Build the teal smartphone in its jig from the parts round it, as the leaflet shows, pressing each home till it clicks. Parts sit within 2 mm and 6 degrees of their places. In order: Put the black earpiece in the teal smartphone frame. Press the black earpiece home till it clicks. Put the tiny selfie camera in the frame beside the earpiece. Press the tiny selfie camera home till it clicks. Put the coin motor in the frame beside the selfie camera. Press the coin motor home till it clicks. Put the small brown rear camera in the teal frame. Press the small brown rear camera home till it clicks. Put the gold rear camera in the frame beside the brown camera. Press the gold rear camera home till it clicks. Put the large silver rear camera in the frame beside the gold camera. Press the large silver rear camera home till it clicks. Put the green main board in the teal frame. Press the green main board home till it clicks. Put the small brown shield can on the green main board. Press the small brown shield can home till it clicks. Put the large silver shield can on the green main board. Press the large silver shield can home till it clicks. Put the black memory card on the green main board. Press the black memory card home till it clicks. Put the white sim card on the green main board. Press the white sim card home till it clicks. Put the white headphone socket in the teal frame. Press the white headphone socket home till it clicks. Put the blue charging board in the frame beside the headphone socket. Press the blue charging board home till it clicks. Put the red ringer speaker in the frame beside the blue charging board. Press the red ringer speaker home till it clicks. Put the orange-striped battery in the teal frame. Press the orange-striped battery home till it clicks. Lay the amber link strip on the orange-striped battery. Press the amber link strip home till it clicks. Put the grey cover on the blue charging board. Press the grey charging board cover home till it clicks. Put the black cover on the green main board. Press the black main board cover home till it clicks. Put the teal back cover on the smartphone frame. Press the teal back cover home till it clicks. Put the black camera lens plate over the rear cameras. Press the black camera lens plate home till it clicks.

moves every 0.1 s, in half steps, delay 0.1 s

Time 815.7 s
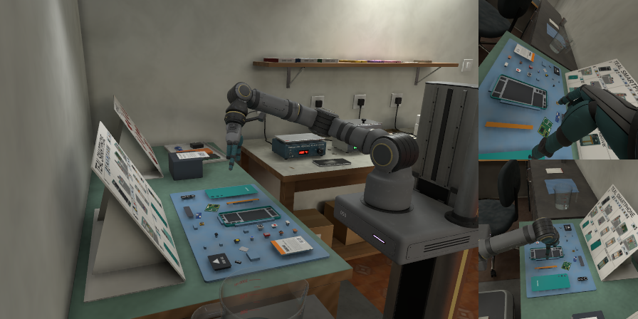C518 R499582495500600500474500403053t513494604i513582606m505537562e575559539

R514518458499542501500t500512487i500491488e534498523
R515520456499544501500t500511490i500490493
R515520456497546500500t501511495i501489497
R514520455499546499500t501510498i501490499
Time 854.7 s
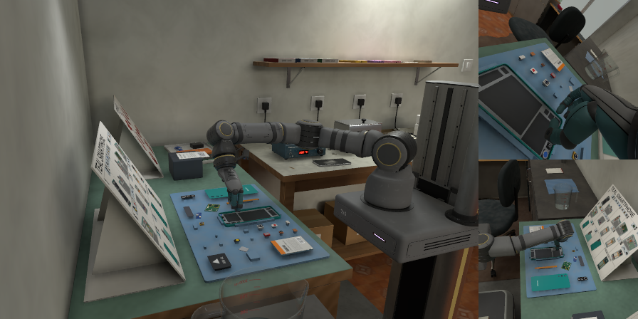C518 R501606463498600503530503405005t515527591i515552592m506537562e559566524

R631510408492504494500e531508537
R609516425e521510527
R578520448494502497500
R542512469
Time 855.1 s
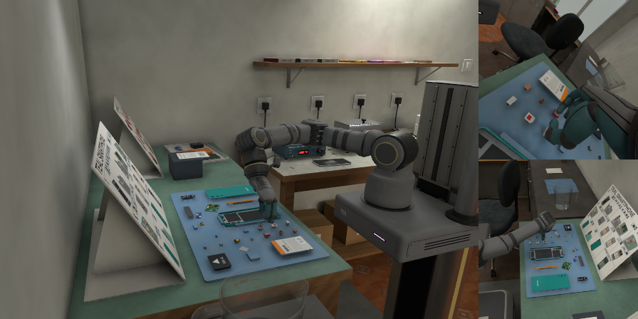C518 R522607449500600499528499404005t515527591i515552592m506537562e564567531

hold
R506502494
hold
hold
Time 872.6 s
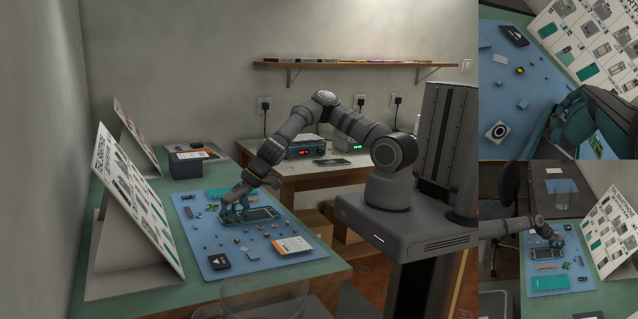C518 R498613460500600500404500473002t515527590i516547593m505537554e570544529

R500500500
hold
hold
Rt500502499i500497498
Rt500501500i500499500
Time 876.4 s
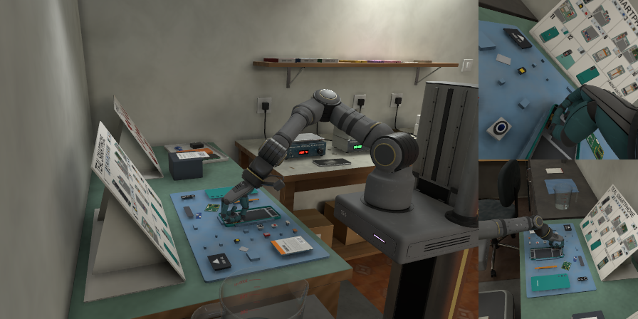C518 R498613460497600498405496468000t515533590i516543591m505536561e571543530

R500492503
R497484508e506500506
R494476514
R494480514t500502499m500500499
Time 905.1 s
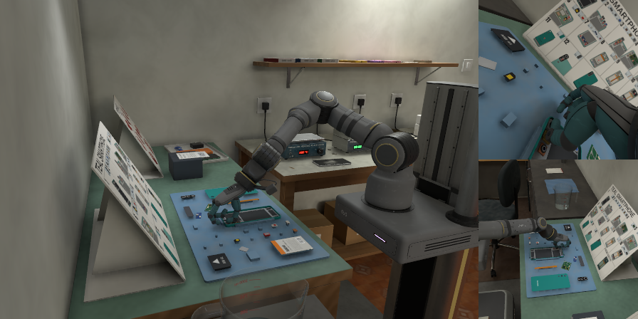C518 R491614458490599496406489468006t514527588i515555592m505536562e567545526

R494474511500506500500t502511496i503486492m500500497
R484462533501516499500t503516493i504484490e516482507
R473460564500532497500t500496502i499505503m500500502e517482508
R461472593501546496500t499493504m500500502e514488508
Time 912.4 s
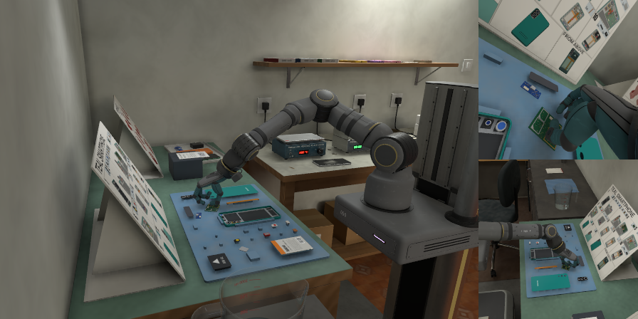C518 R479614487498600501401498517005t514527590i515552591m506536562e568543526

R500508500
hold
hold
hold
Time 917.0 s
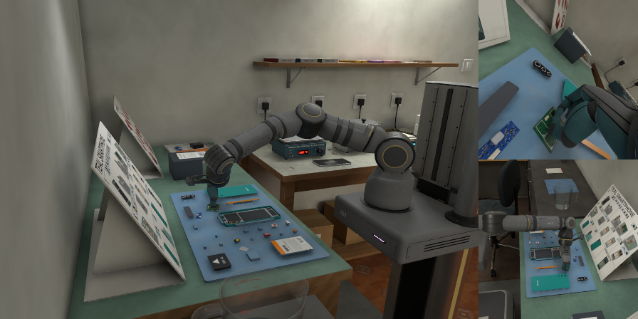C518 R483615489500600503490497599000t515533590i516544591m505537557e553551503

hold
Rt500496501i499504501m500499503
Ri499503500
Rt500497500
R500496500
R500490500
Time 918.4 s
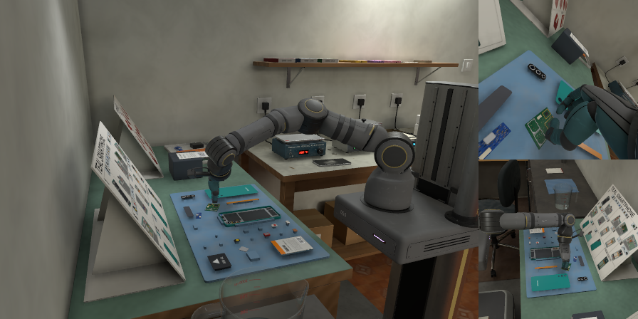C518 R484611490500600500490500599004t515527589i515551591m505537561e554548504

R500500500500498500500t500497501i500504501
R500500500500484500500t499491501i499509500
R499500499501464501500t499487500i498513500
R499500499501440501500i498511500e526474542
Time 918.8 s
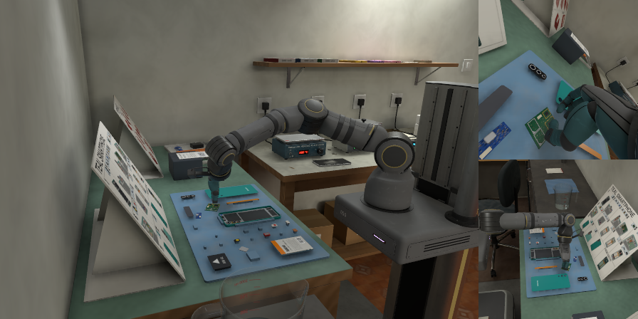C518 R484611489500600500488500599009t514524591i515555592m505536562e554548505

R499500496501420501500t499493500i499507500
R499500496501408501500t499496500
R499500493501402501500e548470565
R499498493501400501500
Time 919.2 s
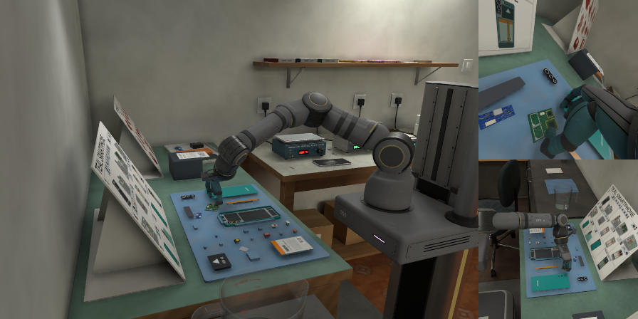C518 R483611489499600501452499587026t513513591i513566592m505536562e559543512

R497500494501400501500
R499500496501406501500e548492562
R499500496500416503500
R499498496500434503500
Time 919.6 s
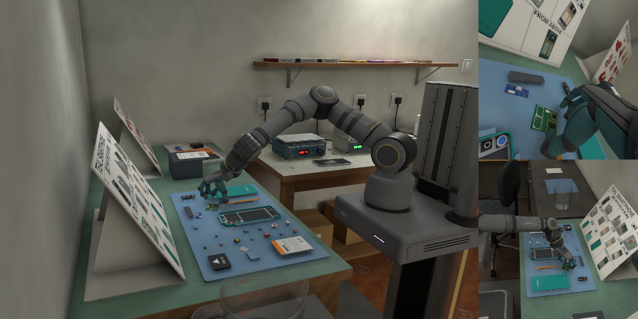C518 R483611488498600502413498549027t513512591i513567592m505536562e567539522

R499498499499452501500
R499500499499472501500
R499500501
hold
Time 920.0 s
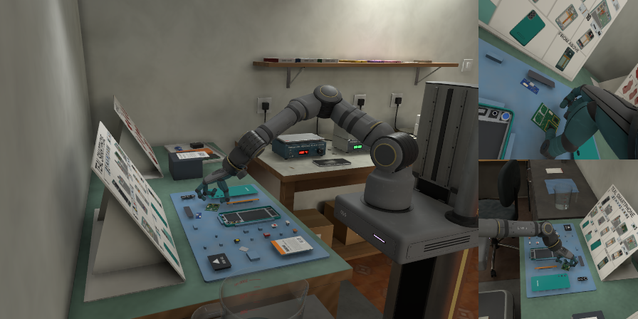C518 R483611488497600501402497520027t513512591i513567592m505536562e571540527

hold
hold
R499508496
R499516493
R499522493e489516500
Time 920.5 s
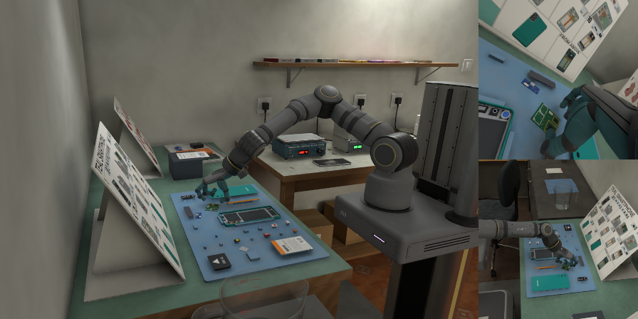C518 R483611487496600500402496518027t513512591i513567592m505536562e572540528

R500522494
R500518497
R499514499
hold
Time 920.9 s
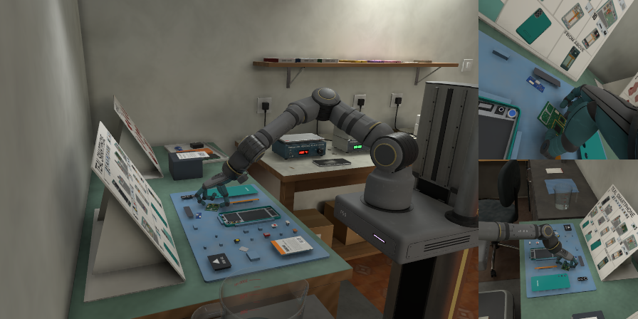C518 R482615487497600501402497518027t513512591i513567592m505536562e570542528

hold
hold
Rt501505500i500495500
R499502501
Ri500495500
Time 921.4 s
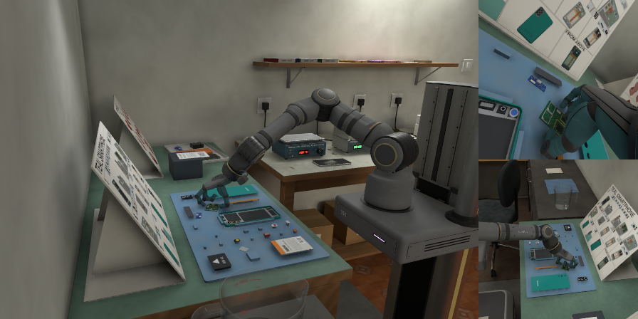C518 R482615486497600500402497518026t512512591i513566592m505536562e570542528

Ri501495500
Rt501503500i501495500
Rt501501500i500500499
Ri500498499
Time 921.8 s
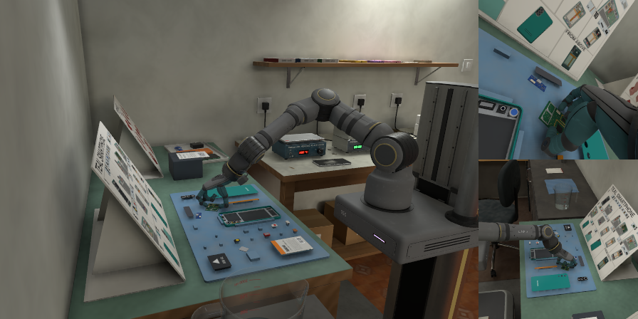C518 R482615486497600500402497518020t513515591i514560592m505536562e570542528

Rt500502499i500496498m500500497
R500500500
R500498500t500503499i501496499
R500496500500504500500m500500497
R499496499500512500500
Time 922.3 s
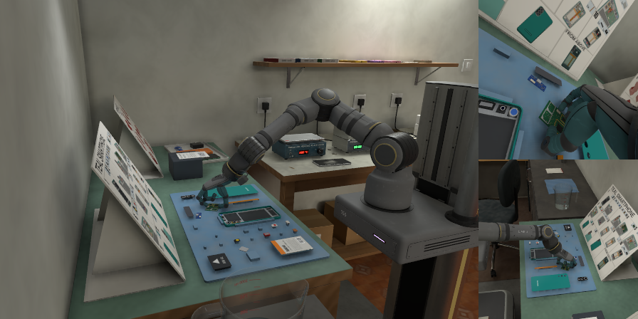C518 R482615487497600500402497518019t514516590i514559591m505537559e570542528

R499498499500526500500m500500497
R499498499501540499500i500496499
R499498499500552500500
R497498500500560500500e467504459
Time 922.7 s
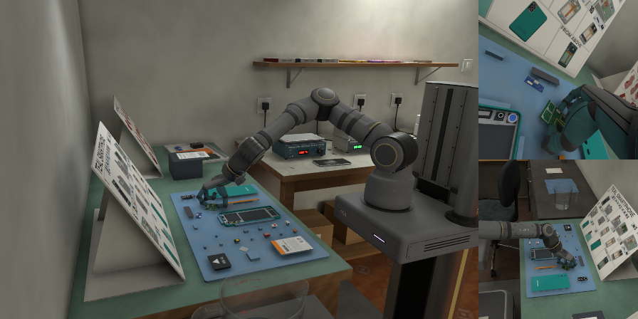C518 R482615486497600501404497529018t514517590i514559591m505537556e568542526

R497500497500566500500
R497500497501570499500
R497500497503570500500t500502500i500497500
R499500499503570500500t500502500e460522446
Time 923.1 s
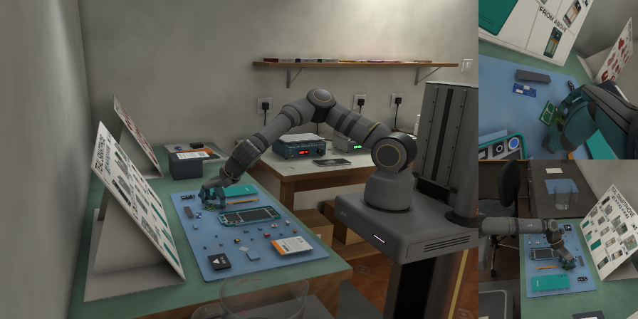C518 R482615486497600501420497560015t514518590i515555590m505537556e563542519

R499500499501570501500t500504501i500497501m500500506
R497500497500572500500t501504501i501496501
R497500497500564500500t501504501
Rt501504500i501495500
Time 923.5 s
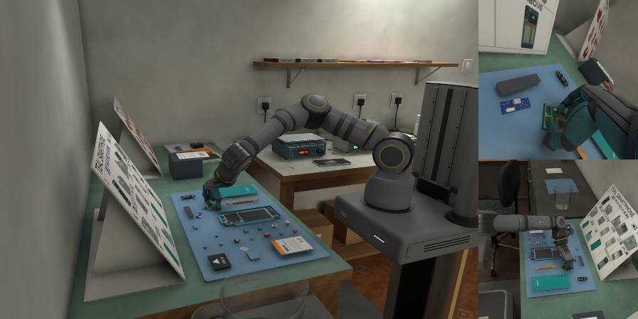C518 R482615486498600503449497586010t514522590i515552591m505536560e557546510

R500500500501520499500t500504500i500495500
Rt500504500i500495500
Rt500502500i500495500
Rt500498500i501495500
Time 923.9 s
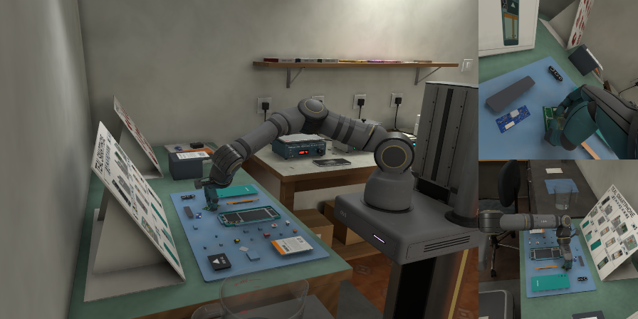C518 R481615486499600503466497594003t515526591i516547592m505536562e555548505

Rt500501499i500498499
Rt500503500i500500499
Rt500498500i498511500
Rt499492500i498517500
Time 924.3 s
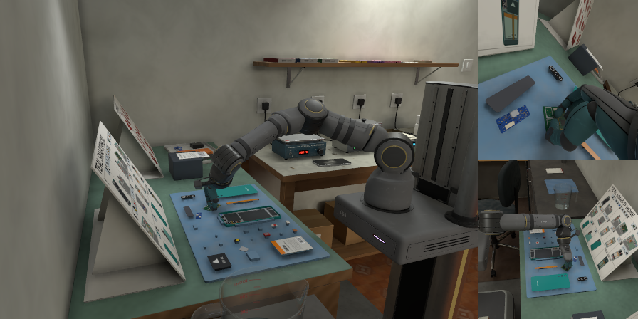C518 R481615486499600503466497594000t515527590i516543591m505536562e554548505

Rt499486500i498520500
Rt498488500i498515500
Rt498490501i499510500
Rt498493500i499504500
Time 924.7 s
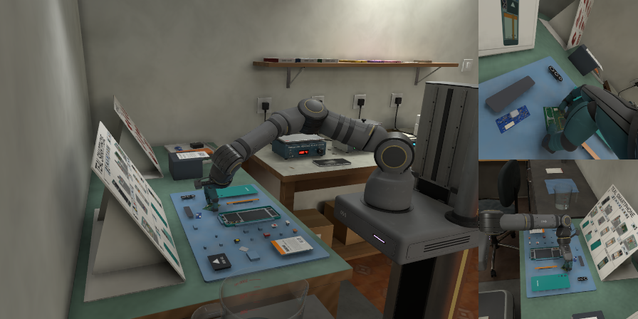C518 R481615486499600503466497594020t514517590i514563591m505537562e554548505

Rt499494500
Rt499496499
Rt500498499
Rt501500500
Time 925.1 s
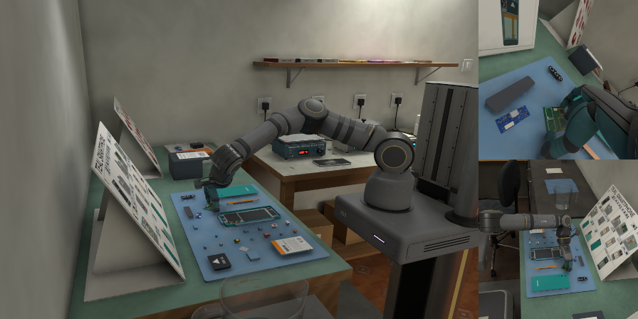C518 R481615486499600503466497594029t512510591i513567591m505537562e554548505

R500496500
R500490500t501501500
R501480501497500500500
R506474503494500500500
R507476504493500499500t500501500
R506484503
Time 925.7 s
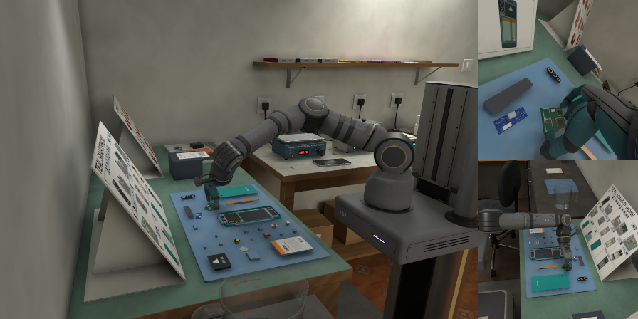C518 R482612486499600502466498594028t513511591i513567591m505537562e555547506

hold
hold
hold
R500500500500498500500
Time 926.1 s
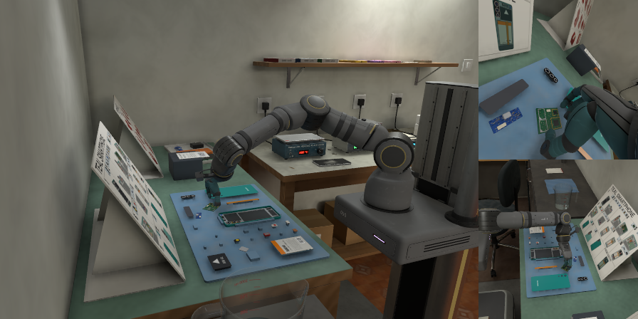C518 R482610486500600500466500594028t513511591i513567591m505537562e556545507

R499502501500484500500
R499504501501466501500
R499506504501440501500e527480544
R500510503501422501500
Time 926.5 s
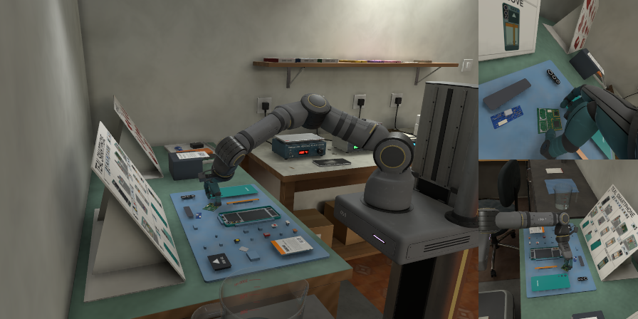C518 R482611486500600500456499590028t513511591i513567591m505537562e557545508

R499510504501410501500e544482569
R500512503501408501500e545488568
R500510503501424501500e538494555
R500508503501444501500e528498540
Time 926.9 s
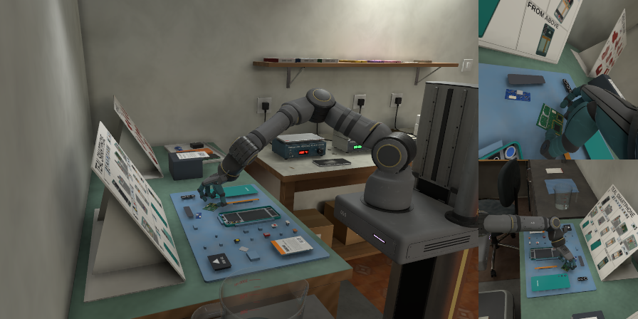C518 R482613487499600501419498559028t513511591i513567591m505537562e563542518

R499508501
R499510501
R500512500
R500512500
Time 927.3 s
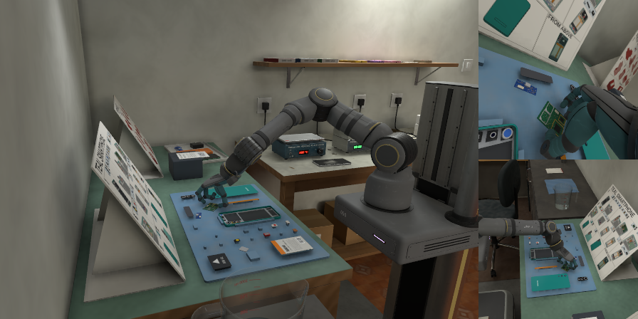C518 R482614487498600502410498544028t513511591i513567591m505537562e566542523

hold
hold
hold
Rt501505500i501495500
R500504500500500500500
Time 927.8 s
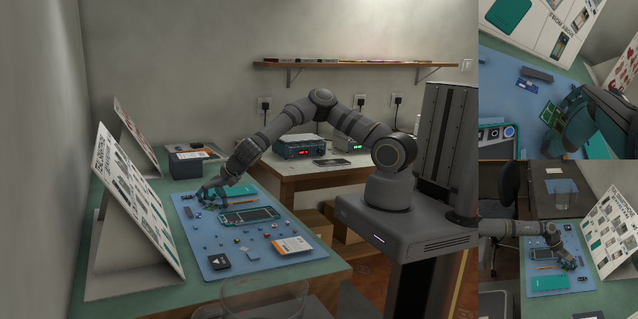C518 R482615487498600501410498543027t513512591i513567591m505537562e566542523

Ri501495500
Ri500495500
Rt501504500i500495500
Ri500501500
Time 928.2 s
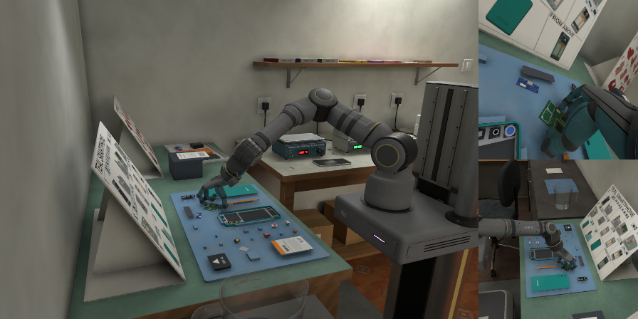C518 R482615487498600501410498543021t513515590i514561591m505537562e566542523

Rt500499500i500499500
Rt500501500i500498499m500500498
Rm500500497
Rt500502500i500496499
Rt500503500m500500497
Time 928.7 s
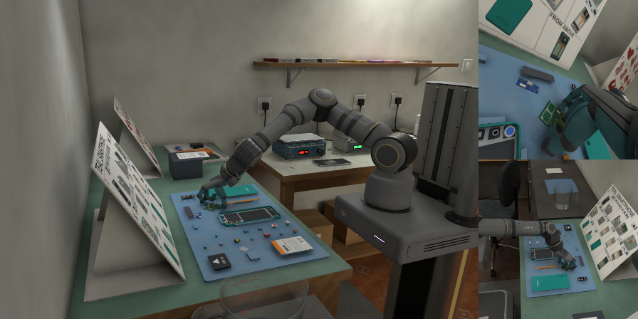C518 R482615487498600501410498543020t513516590i514560591m505537560e566542523

Rm500500497
hold
Ri500497500m500500498
R499502501500502500500
R499502501500508500500
R497504500500516500500
